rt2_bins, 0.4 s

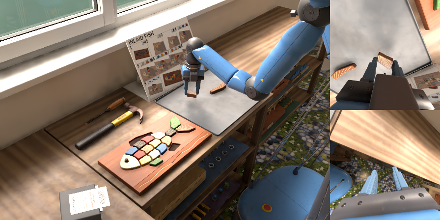R 443 -293 200, 47 -10 -88, 64 -65 42, 42. L 518 308 59, 1 0 -100, 54 84 0, 43. Base. Camera -441 1143 876, 66 -47 -59, -58 -82 1

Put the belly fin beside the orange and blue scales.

0 128 128 128 128 128 128 142 82 181 140 129 128 39 155 128 128 128
